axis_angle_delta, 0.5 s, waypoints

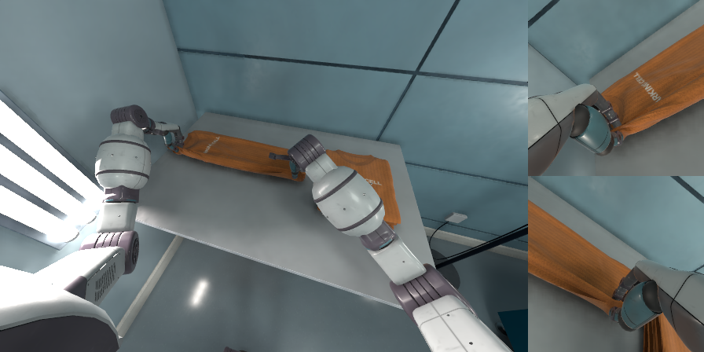R 733 47 55, 1 0 -100, 100 2 1, 1, tips 23 51 151, 30 73 154, 6 71 153. L 733 625 55, 0 1 -100, -100 0 0, 2, tips 24 -50 151, 30 -73 154, 6 -73 153. Base. Head 17 49. Camera 206 23 623, 63 20 -75, 30 -96 0

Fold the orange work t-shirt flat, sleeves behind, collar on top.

right position: 3.1 0.1 4.7; rotation: 0.14 0.87 -0.48 0.6; gripper: 0.0; thumb: 0.1 1.3 -0.4; index: -0.1 -1.1 -0.4; middle: 0.0 -0.4 -0.2
left position: 3.1 0.0 4.7; rotation: -0.77 0.58 -0.25 0.9; gripper: 0.0; thumb: 0.0 -1.4 -0.5; index: 0.0 1.0 -0.4; middle: 0.0 0.4 -0.2
base: 0.0 0.0 0.0
head: -0.1 0.0
